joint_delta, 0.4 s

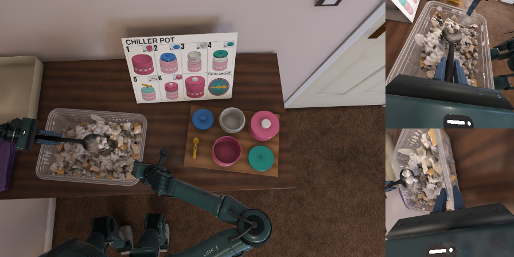R joints 103 70 -123 134 -117 34 88, 396 -163 948, 41 50 -77, -11 -81 -58, 16. L joints 73 49 -76 84 -51 69 -74, 499 134 995, -10 -80 -59, -99 13 -1, 19. Torso joints 410. Base. Camera 263 -361 1904, 26 -1 -97, -6 -100 0

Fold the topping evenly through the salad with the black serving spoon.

R495497499499490499504484 L499558515412532566431490 T503 B500500500
